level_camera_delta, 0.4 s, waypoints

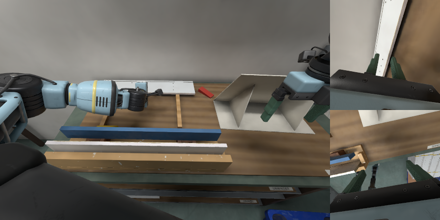R 335 275 232, 0 100 -9, 100 0 -2, 110. L -102 443 546, 3 50 87, -1 87 -50, 32. Base. Head 18 47. Camera 1321, 0 73 68, 100 0 0

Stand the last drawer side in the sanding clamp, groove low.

R500500500 L500534535500500500500 B500500500
